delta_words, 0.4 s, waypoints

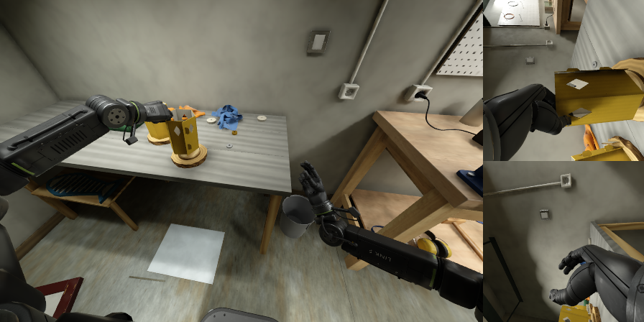R 202 361 360, -63 -71 31, 28 17 95, 36, tips 13 15 104, 20 64 105, 5 63 105, -8 34 55, -18 32 50. L -285 293 550, -21 64 74, -92 14 -38, 0, tips 12 -35 103, 20 -41 105, 5 -43 105, -9 -36 47, -18 -35 43. Base. Head 9 42. Camera 1290, 0 67 74, 100 0 0

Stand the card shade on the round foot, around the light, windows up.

R open 1t500500500i500501500m500500500r499500500l500500500 L down 23 near 2 tipright 2t508458465i491526481m498524482r501501500l501501501 B500499500 E500500
